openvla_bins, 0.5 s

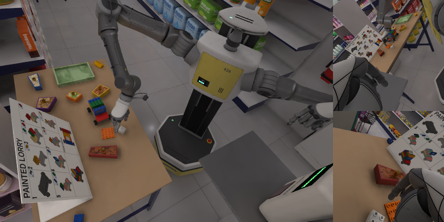R -234 72 935, -17 62 77, -44 65 -62, 45, tips 12 10 135, 16 94 137, 7 47 80, -11 44 71. L 535 52 703, -16 61 77, 98 16 7, 55, tips 11 -2 134, 16 -100 136, 7 -47 80, -11 -44 71. Base. Camera 867, 16 -61 -77

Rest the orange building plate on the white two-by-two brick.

128 128 128 128 128 128 181 127 119 126 128 136 126 128 128 128 128 128 128 128 128 128 128 128 128 135 128 128 128 128 128 128 128 128 128 128 128 128 128 128 128
